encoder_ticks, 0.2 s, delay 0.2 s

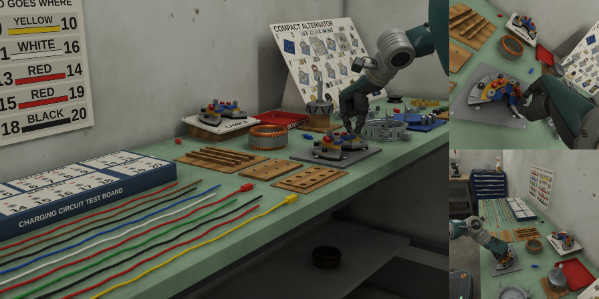R joints 29 81 -53 118 36 -53 66, 465 -342 57, -1 0 -100, 98 -22 -1, 2, tips 15 34 124, 16 57 126, 6 45 63, -10 43 56, -22 41 51. Torso joints 764. Base. Camera -179 815 368, 66 -71 -27, -74 -67 -4
2376,2966,1448,3390,2461,1441,2795,2,15,34,124,16,57,126,6,45,63,-10,43,56,-22,41,51,764,0,0,2048

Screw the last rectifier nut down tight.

2406,2790,1491,3377,2368,980,3179,0,17,45,121,18,46,122,6,45,63,-10,42,56,-21,41,51,765,0,0,2048
